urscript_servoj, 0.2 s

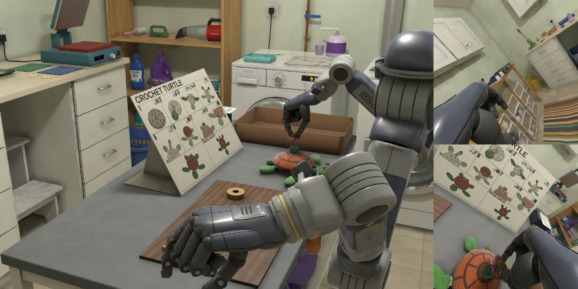R joints 30 33 -42 109 15 -92 16, 517 -165 124, 6 0 -100, 99 9 6, 3, tips 15 35 123, 16 60 125, 7 45 63, -10 43 56, -22 42 51. L joints 93 36 9 102 47 -90 -38, 179 679 225, 36 34 -87, -64 -59 -50, 27, tips 15 -18 124, 15 -76 125, 7 -44 74, -10 -40 66, -21 -39 60. Torso joints 553. Base. Camera -176 1064 597, 59 -73 -35, -78 -63 0
servoj([0.5304, 0.5800, -0.7398, 1.9020, 0.2643, -1.6133, 0.2874]) # right
rq_move(248) # right
set_thumb([0.015, 0.035, 0.123]) # right
set_index([0.016, 0.060, 0.125]) # right
set_middle([0.007, 0.045, 0.063]) # right
set_ring([-0.010, 0.043, 0.056]) # right
set_little([-0.022, 0.042, 0.051]) # right
servoj([1.6164, 0.6196, 0.1638, 1.7741, 0.8220, -1.5700, -0.6625]) # left
rq_move(184) # left
set_thumb([0.015, -0.018, 0.124]) # left
set_index([0.015, -0.076, 0.125]) # left
set_middle([0.007, -0.044, 0.074]) # left
set_ring([-0.010, -0.040, 0.066]) # left
set_little([-0.021, -0.039, 0.060]) # left
set_torso([0.553])
set_base([0.000, 0.000, 0.0000])

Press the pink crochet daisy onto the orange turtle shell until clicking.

servoj([0.5435, 0.5441, -0.7561, 1.9161, 0.2483, -1.5926, 0.2633]) # right
rq_move(254) # right
set_thumb([0.017, 0.049, 0.119]) # right
set_index([0.018, 0.045, 0.119]) # right
set_ring([-0.010, 0.042, 0.056]) # right
set_little([-0.021, 0.041, 0.051]) # right
rq_move(183) # left
set_index([0.015, -0.075, 0.125]) # left
set_little([-0.022, -0.040, 0.059]) # left
